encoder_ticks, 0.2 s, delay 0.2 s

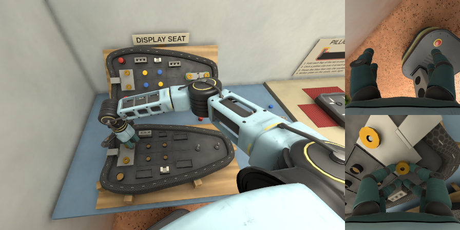R joints 76 12 -96 76 -105 82 -137, 486 -20 888, 3 -8 -100, 92 40 -1, 22, tips 18 -19 130, 19 19 131, -19 9 128, -19 -9 128. L joints -21 28 -41 51 -163 18 -30, 64 319 485, 0 0 -100, 48 -88 0, 112, tips 19 66 131, 19 -66 131, -19 -66 131, -19 66 131. Torso joints 757. Base. Head -29 50. Camera 120 -36 1452, 56 -31 -77, -48 -88 0
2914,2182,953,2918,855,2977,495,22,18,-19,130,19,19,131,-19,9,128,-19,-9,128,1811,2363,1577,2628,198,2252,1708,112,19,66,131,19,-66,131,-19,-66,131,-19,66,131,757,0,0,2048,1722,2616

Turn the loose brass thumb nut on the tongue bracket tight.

2878,2186,1002,2917,864,3022,1121,5,18,1,122,19,-12,114,-19,-12,116,-19,12,116,1811,2363,1577,2627,197,2252,1708,112,19,66,131,19,-66,131,-19,-66,131,-19,66,131,757,0,0,2048,1722,2616
